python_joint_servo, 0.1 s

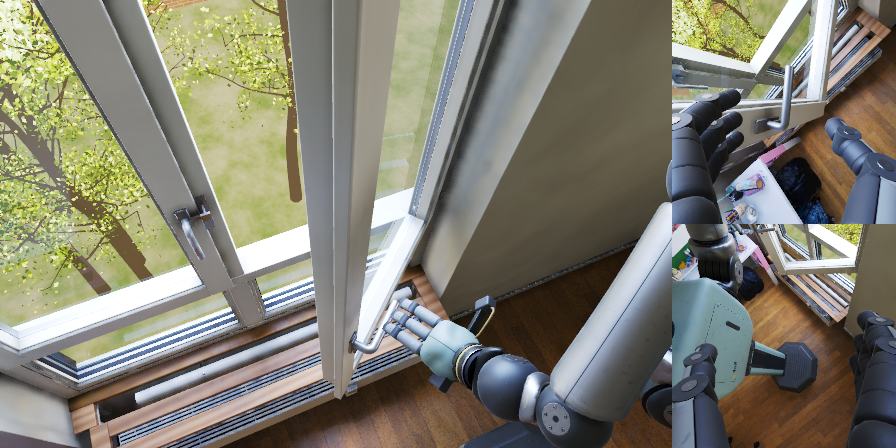R joints 150 41 -111 99 -18 78 -146, 374 -24 1576, -32 66 -68, 95 19 -26, 126, tips 0 -75 145, 23 74 147, 0 74 147, -23 74 147. L joints 163 22 38 141 72 17 153, 31 594 1308, 37 49 -79, -5 -83 -55, 79, tips 0 50 145, 23 -48 147, 0 -48 147, -23 -48 147. Torso joints 891. Camera -251 626 2097, 46 19 -87, 39 -92 0
right.servo_j([2.613, 0.718, -1.932, 1.736, -0.306, 1.365, -2.546])
right.gripper.move(0.126)
right.move_thumb(0.000, -0.075, 0.145)
right.move_index(0.023, 0.074, 0.147)
right.move_middle(0.000, 0.074, 0.147)
right.move_ring(-0.023, 0.074, 0.147)
left.servo_j([2.837, 0.380, 0.662, 2.468, 1.259, 0.290, 2.666])
left.gripper.move(0.079)
left.move_thumb(0.000, 0.050, 0.145)
left.move_index(0.023, -0.048, 0.147)
left.move_middle(0.000, -0.048, 0.147)
left.move_ring(-0.023, -0.048, 0.147)
torso.move(0.891)

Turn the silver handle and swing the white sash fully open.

finish()
